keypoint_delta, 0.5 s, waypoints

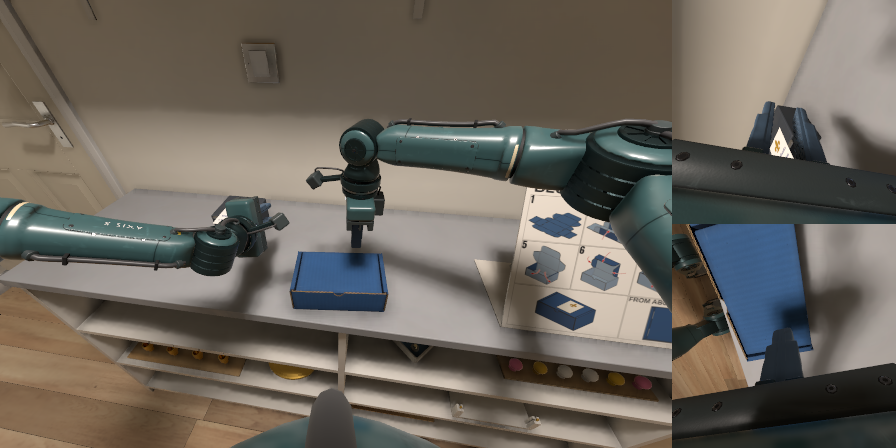R 42 352 388, 0 100 0, 2 0 100, 0. L -161 338 469, 12 33 93, 9 93 -35, 22. Base. Camera 485, 0 62 79, 100 0 0

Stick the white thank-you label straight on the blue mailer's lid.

R499500500501500495501500504 L337527522548473501559470490 B500500500
